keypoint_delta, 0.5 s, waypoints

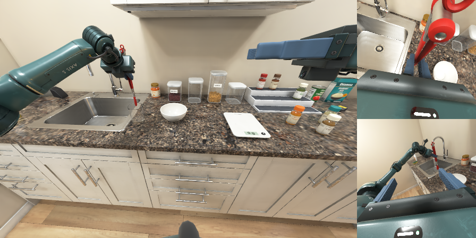R 148 19 252, -93 7 37, 37 11 92, 110. L -230 141 569, 0 66 75, 100 -1 1, 12. Camera 1295, 0 55 84, 100 0 0

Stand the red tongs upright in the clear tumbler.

R500500500 L499558505494509492505509492
